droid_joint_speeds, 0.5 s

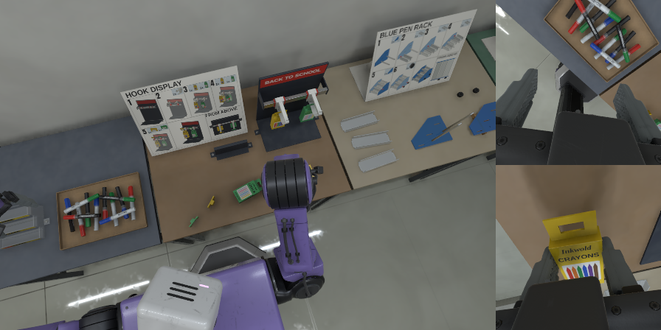R joints 146 -3 -17 135 -55 -5 -47, 370 -388 897, 13 -29 -95, 99 5 12, 52. L joints 171 78 36 103 -12 -146 115, 403 439 1181, 0 0 -100, 57 -82 0, 94. Torso joints 766. Base. Camera 154 -134 1919, 29 -8 -95, -27 -96 0

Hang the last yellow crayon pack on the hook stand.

[0.25, -0.10, -0.19, 0.14, 0.40, 0.90, 0.29, 0.55, 0.00, 0.00, 0.00, 0.00, 0.00, 0.00, 0.00, 0.00, 0.000, 0.000, 0.000, 0.000]
